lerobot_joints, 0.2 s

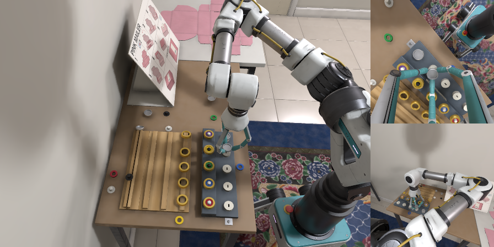R joints 130 52 -105 128 -76 86 155, 414 -146 53, 1 -2 -100, -14 99 -2, 27, tips 0 -19 199, 18 10 199, -18 10 199. Torso joints 163. Camera 651 394 907, -10 -61 -79, -99 14 2
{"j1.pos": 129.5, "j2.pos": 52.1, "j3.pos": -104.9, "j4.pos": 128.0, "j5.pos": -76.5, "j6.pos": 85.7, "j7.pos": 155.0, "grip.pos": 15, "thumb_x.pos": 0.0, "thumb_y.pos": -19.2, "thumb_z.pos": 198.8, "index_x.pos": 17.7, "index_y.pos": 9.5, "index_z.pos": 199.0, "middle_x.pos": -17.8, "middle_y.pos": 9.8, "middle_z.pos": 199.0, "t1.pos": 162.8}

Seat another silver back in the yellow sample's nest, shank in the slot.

{"j1.pos": 128.8, "j2.pos": 53.0, "j3.pos": -105.1, "j4.pos": 128.2, "j5.pos": -77.0, "j6.pos": 85.1, "j7.pos": 154.4, "grip.pos": 7, "thumb_x.pos": 0.0, "thumb_y.pos": -11.7, "thumb_z.pos": 196.8, "index_x.pos": 5.7, "index_y.pos": 4.5, "index_z.pos": 195.1, "middle_x.pos": -6.8, "middle_y.pos": 4.8, "middle_z.pos": 195.0, "t1.pos": 162.8}
